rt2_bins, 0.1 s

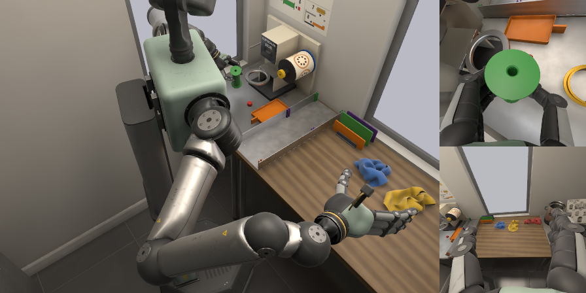R 321 -551 674, 90 32 -29, 33 -94 -3, 126, tips 0 -75 145, 23 74 147, 0 74 147, -23 74 147. L 431 599 148, 58 -38 -72, -78 -50 -36, 33, tips 0 25 144, 23 -20 146, 0 -26 147, -23 -25 147. Base. Camera -100 -846 1317, 18 64 -75, 95 -32 -4

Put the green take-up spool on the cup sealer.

0 128 128 128 128 128 128 0 128 128 128 128 128 128 128 128 128 128 128 128 129 131 130 139 127 118 219 128 129 128 128 128 128 128 128 128 128 127 128 128 128 128
